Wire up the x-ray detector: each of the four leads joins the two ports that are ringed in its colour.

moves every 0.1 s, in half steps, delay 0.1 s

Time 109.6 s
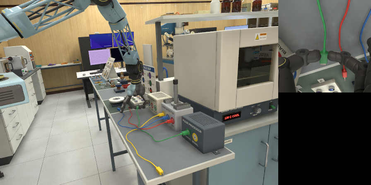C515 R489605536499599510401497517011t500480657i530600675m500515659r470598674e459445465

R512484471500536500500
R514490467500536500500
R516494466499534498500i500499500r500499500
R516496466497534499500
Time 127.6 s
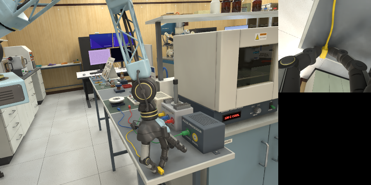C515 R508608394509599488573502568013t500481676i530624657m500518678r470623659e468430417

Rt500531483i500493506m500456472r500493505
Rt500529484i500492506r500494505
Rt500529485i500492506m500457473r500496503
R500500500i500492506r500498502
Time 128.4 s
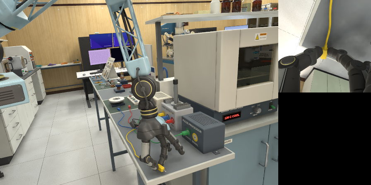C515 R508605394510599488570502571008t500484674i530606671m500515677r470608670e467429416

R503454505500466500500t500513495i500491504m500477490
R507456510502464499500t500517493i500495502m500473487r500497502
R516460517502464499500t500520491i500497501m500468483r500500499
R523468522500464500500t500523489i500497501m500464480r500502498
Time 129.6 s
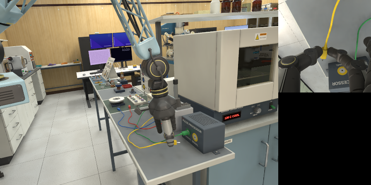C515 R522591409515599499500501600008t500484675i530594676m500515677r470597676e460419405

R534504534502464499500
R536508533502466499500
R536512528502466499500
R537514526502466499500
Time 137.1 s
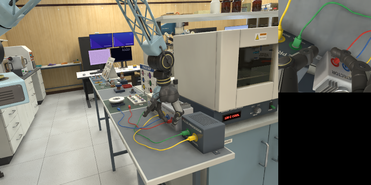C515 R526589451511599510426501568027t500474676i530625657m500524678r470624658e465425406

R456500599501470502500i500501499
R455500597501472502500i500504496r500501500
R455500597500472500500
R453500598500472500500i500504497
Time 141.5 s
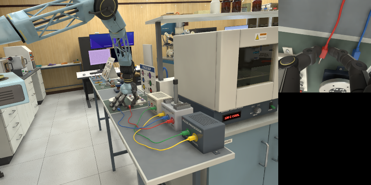C515 R475608561496599515408502460014t500481676i530625657m500518678r470625657e462458471

Rt500531483i500493506m500456472r500492507
Rt500529485i500492506m500457474r500492507
Ri500492506r500492506
R500500500i500492506r500492506
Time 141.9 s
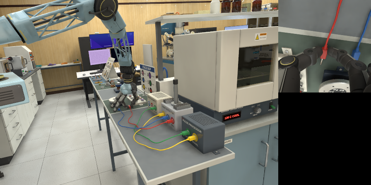C515 R474608561495599515408502460008t500484674i530616664m500515676r470617664e462458471

R500490500498502501500i500492505r500493505
R499478498498508501500t500526487i500492505m500460477r500493505
R501466497500520500500t500521491i500492505m500467483r500494504
R502462492500530500500t500516493i500492505m500474488r500495503
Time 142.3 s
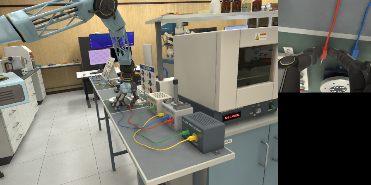C515 R474605561496599514407501464008t500484674i530606671m500515676r470608670e461456471

R506462486500534500500t500514494i500491504m500476489r500498501
R510470476500536500500t500518492i500494503m500471486
R512478468500536500500t500521490i500496502m500467482r500499500
R514486463498536501500t500524488i500497501m500463479
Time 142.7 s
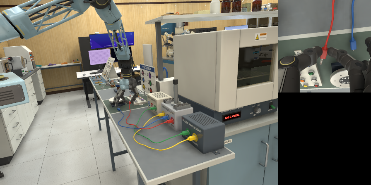C515 R476598557500599516401501489009t500483674i530597676m500515677r470605672e457447470

R516490462498536501500t500527486m500459475r500498501
R515496460498536501500t500528485m500457474r500496502
R516498462500536500500
R514500463500536500500
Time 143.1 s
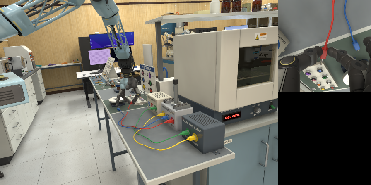C515 R479597549503599515401501515008t500484674i530594676m500515676r470601674e454440470

R514500463500536500500m500458474r500497501
R516500462500536500500
R517500459500536500500
R516500462500536500500r500497501
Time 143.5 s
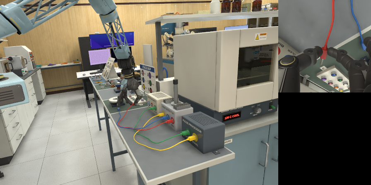C515 R483597541507599514409500541008t500484674i530594676m500515676r470597675e450435470

R514500463498536501500
R514500463498536501500
R519500463499538498500
R519500463499538498500
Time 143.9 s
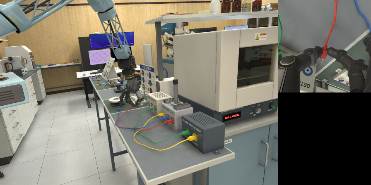C515 R486597533510599512423500564008t500484674i530594676m500515676r470595676e447432471

R521500468500536500500
R527500470500534500500
R530502479500532500500
R527502492500528500500
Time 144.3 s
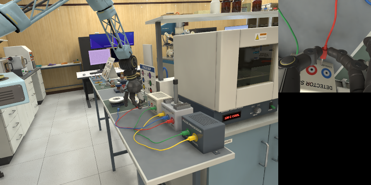C515 R491597526513599509442500582008t500484674i530594676m500515676r470595676e445430473

R526504502500516500500
R524502503
R517500502500502500500t500526487m500460476r500499500
Rt500521490i500497501m500467482r500496502
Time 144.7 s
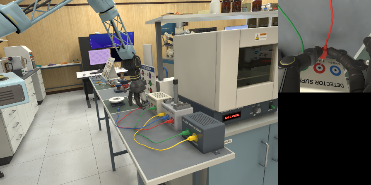C515 R497598527514599508451500587008t500484674i530594676m500515676r470595676e445433474

Rt500516494i500494503m500474488r500493503
Rt500511496i500496502m500481492r500496502
R500500500i500500501r500501500
R501500502t500512495i500503499r500503499
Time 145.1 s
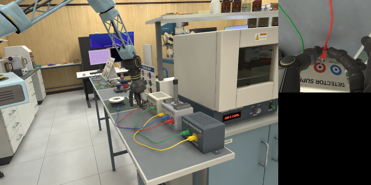C515 R497598527513599508452499587009t500483675i530590679m500515677r470589678e446433474

R505500504500502500500
R507498505500504500500i500502498r500502499
R509498504
R508500502499502498500
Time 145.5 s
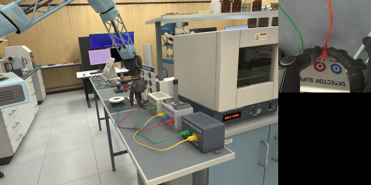C515 R498597528514599508453499588009t500483675i530592677m500515677r470593677e446433474

R507500501
R505500502
hold
R503500501
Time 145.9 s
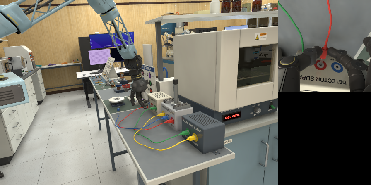C515 R499597528514599507454500589009t500483675i530593676m500515677r470593677e446434475

R504500503
R504500503
R505500502
hold
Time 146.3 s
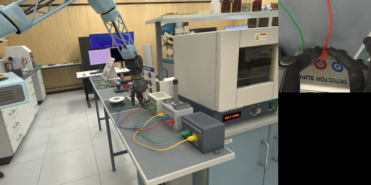C515 R500597528514599507454500589009t500483675i530593676m500515677r470593677e446434475

R504500503
R506500503
R509500504
R511500503
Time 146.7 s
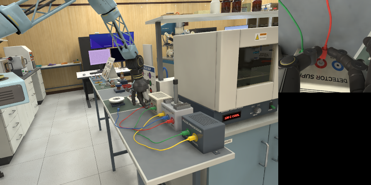C515 R501597529514599507454500589009t500483675i530593676m500515677r470593677e446435475

R511500503
R512498505t500516493i500501500m500476488r500501499
R513498507t500519491m500471485
R509500504t500522489m500467482
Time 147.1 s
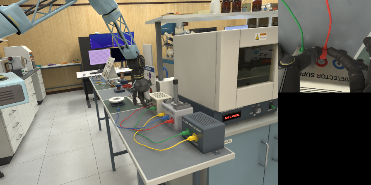C515 R503597530514599507454500589009t500483675i530594676m500515677r470593677e447436474

Rt500524488m500463479
Rt500527486m500459475
Rt500528485m500457473
R504500503t500530483m500455470
R507500505t500532482m500452468
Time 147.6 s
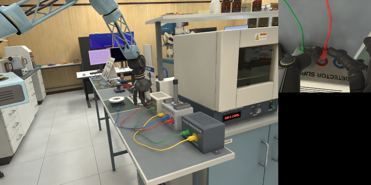C515 R503598530514599507454500589008t500484674i530594676m500515677r470594676e448436474

R510500506m500452467
R513500507
R516500509
R519500510
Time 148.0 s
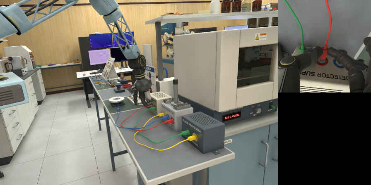C515 R504598530514599507454500589008t500484674i530594676m500515677r470594676e448437474

R518500508
R516500509
R516500509
R518500508
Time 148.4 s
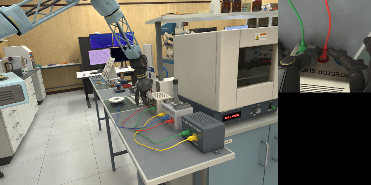C515 R506597531514599507454500589008t500484674i530594676m500515676r470594676e449438474

R522500511
R522500511502500499500
R501502502500500500500
hold
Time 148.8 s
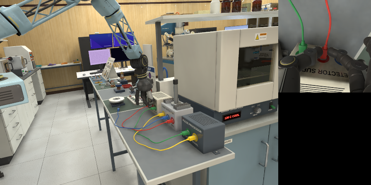C515 R507598531513599506454500589008t500484674i530594676m500515676r470594676e450439474

hold
R504500503
hold
hold
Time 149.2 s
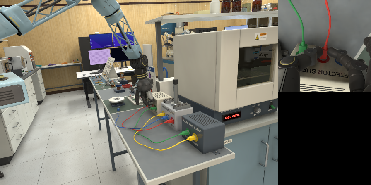C515 R506598530513599506454501589008t500484674i530594676m500515676r470594676e450438474

R499500503502500499500
R496500502
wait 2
Rt500517492m500473486
R499500503t500501500m500499500
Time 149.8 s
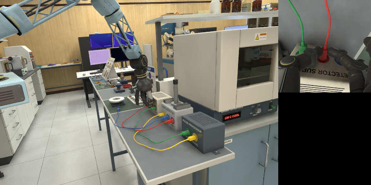C515 R506597531514599507454500589010t500483674i530594676m500516677r470594676e449438474

Rt500499500m500500501
Rm500501500
Rt500500499
R498498501500498500500t500500499i500502499m500501499r500502499
R493488499500496500500t500496500i500504498m500505500r500504498
R486478496500490500500t500494501i500515492m500506501r500516491
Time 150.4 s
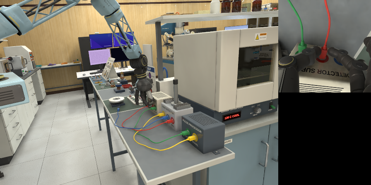C515 R506597531514599507453500588014t500480674i530595676m500518677r470595676e449438474

R477468499500478500500t500493501i500520488r500520489
R468464504500468500500t500496501i500519488r500517490
R458472511500464500500i500515489m500502500r500512492
R453482518500462500500r500510492
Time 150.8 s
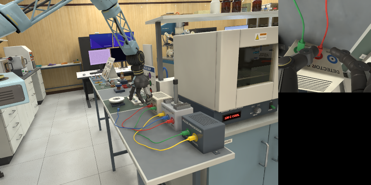C515 R500591531513599509439500579025t500474675i530616664m500523678r470615665e448432470

R449492523500460500500i500506495m500501500r500508494
R452496524500462500500i500504497
R450498525500462500500r500502498
R450498525500462500500
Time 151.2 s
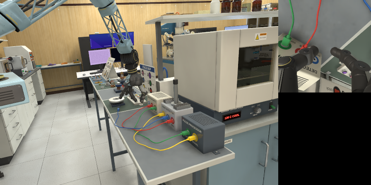C515 R490589536510599512419501559027t500474676i530624657m500524678r470624657e447429468

R450500525500462500500
R450500525500462500500
R451500527500460500500
R450500525500460500500
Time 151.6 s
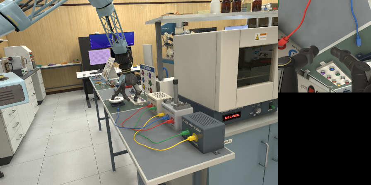C515 R479589541507599514406502533027t500474676i530625657m500524678r470624657e447428468

R450500525501462502500
R450502525501462502500
R452504526500462500500
R452510526500462500500
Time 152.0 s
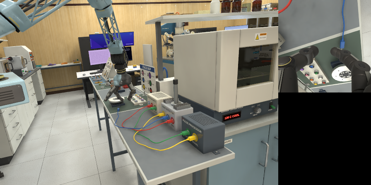C515 R469589547503599516400502505027t500474676i530625657m500524678r470624657e448430467

R452518526500462500500
R458524523500462500500
R465528519500466500500
R473530512501470502500
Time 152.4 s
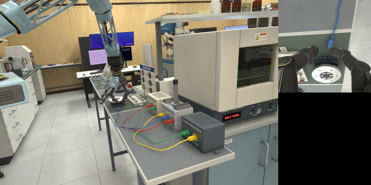C515 R459593552499599515403502477027t500474676i530625657m500524678r470624657e450434469

R484524509501478502500
R491516505500488500500
R495506503
R496502500500498500500
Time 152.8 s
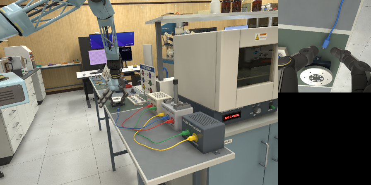C515 R456598553496599515407502464027t500474676i530625657m500524678r470624657e453439471

hold
R502500499
hold
R498508496500502500500
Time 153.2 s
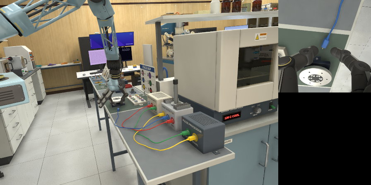C515 R456598553496599515407502464027t500474676i530625657m500524678r470624657e453440471

R499516494
R498526492500504500500
R496532493
R497532495500502500500
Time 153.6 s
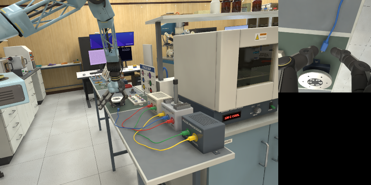C515 R455602552496599515406502466027t500474676i530625657m500524678r470624657e453441472

R499528498
R500518500
R500512500t500501500m500499500
R502506499t500504500m500496500
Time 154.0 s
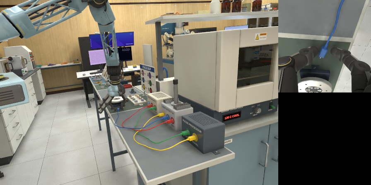C515 R455607552496599515406502466027t500474676i530625657m500524678r470624657e453445474

R502506499
Rt500504500m500496500
R500504500t500504500m500496500
Rt500504500m500496500
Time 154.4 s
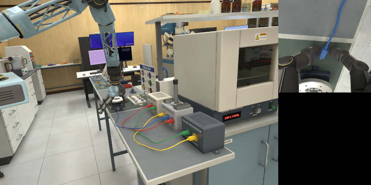C515 R455608552496599515406502466019t500478675i530625657m500520678r470624657e453445475

Rt500504500m500496500
Rt500504500m500496500
Rt500504499i500499501m500493498
Rt500516493i500495505m500475488r500495504
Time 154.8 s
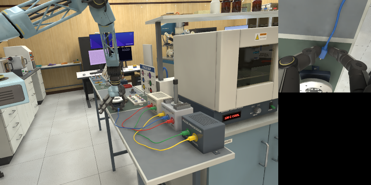C515 R455608552497599515406502466014t500480676i530625657m500517678r470624657e453445475

Rt500527487i500493506m500461477r500493506
Rt500530484i500492506m500458473r500492506
Rt500530484i500491507m500458473r500492506
R497500499t500529485i500494504r500492506
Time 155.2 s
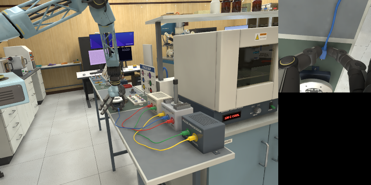C515 R456608552497599515406502466008t500483674i530614666m500514676r470617663e453445475

R497490499501504502500i500497502r500492505
R500476500500510500500t500526487i500499501m500460476r500492505
R506464499500520500500t500521490i500499500m500467482r500492505
R507460496498530501500t500516494i500498501m500474488r500492505
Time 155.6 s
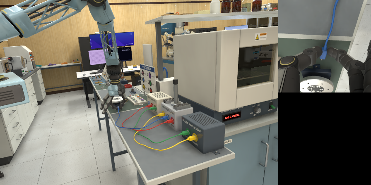C515 R456605552498599515404502471008t500483674i530606671m500514677r470607669e452443475

R518464491499536503500t500514495i500498501m500478490r500492504
R527470488500538500500t500517493i500496502m500473487r500491504
R537480485500538500500t500521491i500498501m500469484r500492504
R537488485500536500500t500524488i500498501m500465480r500495502
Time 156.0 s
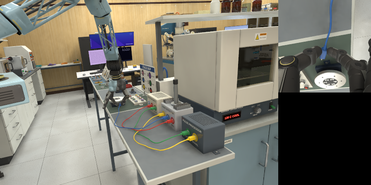C515 R460598550501599516400501497009t500482675i530602673m500514677r470597675e448436474

R541494483500538500500t500527487i500498501m500461477r500498501
R542496484500538500500t500529484m500457473
R542500484500538500500t500529485r500501500
R542500482499536498500i500499500
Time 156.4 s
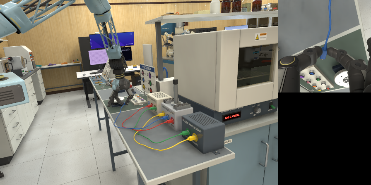C515 R468597547505599515403501524008t500483674i530600674m500515677r470594676e446433474

R541500483499536498500t500528485i500499500
R539500484500538500500i500498500
R541500483500538500500i500497501
R543500483500538500500i500496502
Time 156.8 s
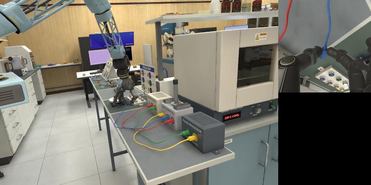C515 R477597543509599514413501550008t500483674i530598675m500515677r470595676e444433476

R543500486500536500500
R543500486500538500500
R542500489499538498500
R544500492499536498500
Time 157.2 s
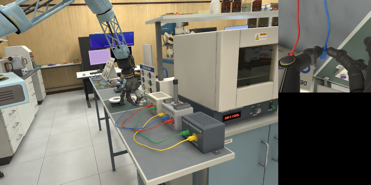C515 R486597540512599511430500572008t500483674i530595676m500515677r470594676e444433477

R538502498500532500500
R535504502500528500500e495514516
R530502504500518500500e497514515
R523500508
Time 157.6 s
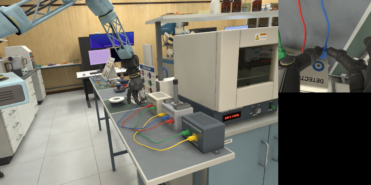C515 R494597540514599508448500585008t500483674i530595677m500515677r470594676e443436480

R515500503t500526487i500499500m500459476
Rt500521490i500497501m500466482r500496501
Rt500516493i500495502m500474487r500493502
Rt500512495m500480491r500496502
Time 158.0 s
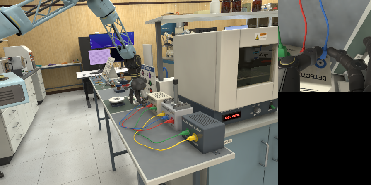C515 R497597540514599508449500586008t500483675i530593677m500515677r470592677e444438480

Ri500499500r500501500
R502500499500502500500i500502499r500503499
R505500502500504500500
R506500503502506499500i500503499r500503499
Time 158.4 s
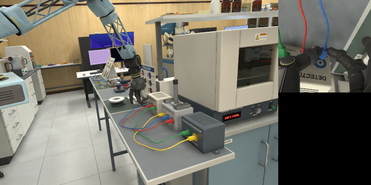C515 R497597541514599508450500587009t500482675i530591678m500515677r470591678e443438481

R509500504502506499500
R508500502502506499500
R508500502
R508500502
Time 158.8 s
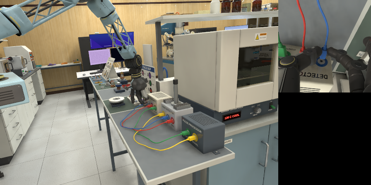C515 R499598541515599508454500589009t500482675i530594677m500515677r470594677e443438481

R506498503
hold
R503500501
R505500502
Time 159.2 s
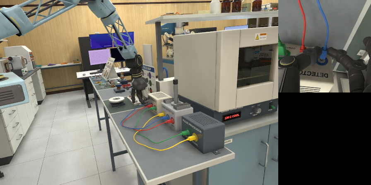C515 R500597542515599508454500589009t500482675i530594677m500515677r470594677e444439481

Rt500514494i500501499m500478490
R506498503t500517493m500473487r500501500
R508500502t500520491m500468484
R509500504t500523489m500464480
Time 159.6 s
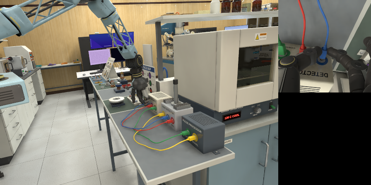C515 R500597542515599508454500589009t500482675i530594676m500515677r470595677e444439481

R510500506t500526487m500461477
R500500500500500500500t500529485m500457473
hold
hold
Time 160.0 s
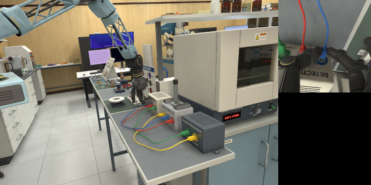C515 R500597542514599508454500589008t500483674i530594676m500514677r470595677e444439481

R503500501
hold
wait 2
R500498500
R498498496500498500500
